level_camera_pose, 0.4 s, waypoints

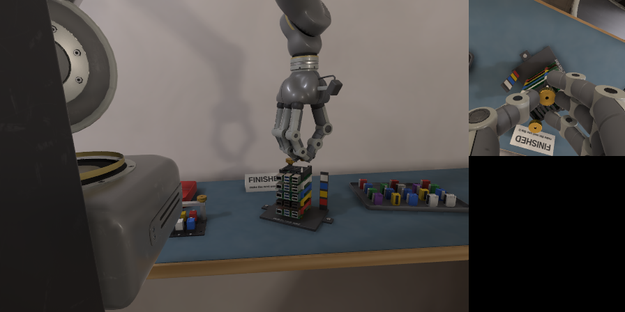R 154 130 590, 0 100 -1, -93 0 -36, 18, tips 0 -21 175, 30 8 176, 0 20 180, -30 8 176. Base. Camera 310, -1 23 97, 100 4 0
R538532398500600499407500464018t500500500i500500500m500500500r500500500 B500500500

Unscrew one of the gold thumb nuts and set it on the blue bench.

R550533394500600500403500522003t500507498m500487496
